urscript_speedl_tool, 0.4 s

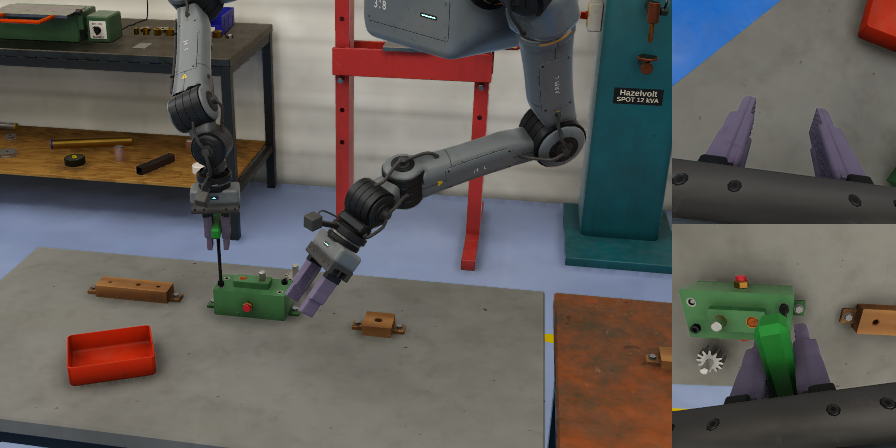R -243 811 1713, 0 100 0, -100 0 -4, 22. L -64 792 1435, -57 78 -26, -42 0 91, 52. Base. Camera 971, 0 41 91, 100 0 0

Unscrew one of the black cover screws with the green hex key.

speedl(in_tool([0.000, 0.000, 0.000, 0.00, 0.01, -1.51]), a=5) # right
rq_move(254) # right
speedl(in_tool([0.000, 0.000, 0.000, 0.00, 0.00, 0.00]), a=5) # left
rq_move(114) # left
set_base([0.000, 0.000, 0.000])
